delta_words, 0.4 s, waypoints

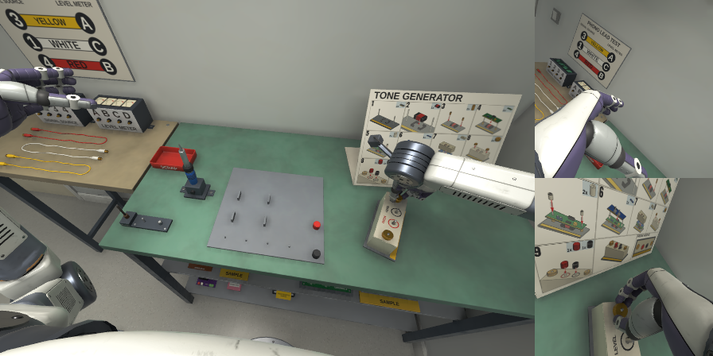R 370 517 371, 0 100 1, 90 0 43, 17, tips 13 31 124, 24 62 125, 6 64 125, -10 43 56, -22 42 51. L -334 199 372, 67 33 67, 69 6 -72, 96, tips 15 12 123, 21 -106 124, 4 -106 125, -13 -107 122, -28 -104 102. Base. Camera 1445, 0 76 65, 100 0 0

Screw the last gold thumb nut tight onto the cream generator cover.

R right 1 near 1 tipnear 1 cw 4 close 14t503517495i499494498m499492496r499500500l500500500 L near 1
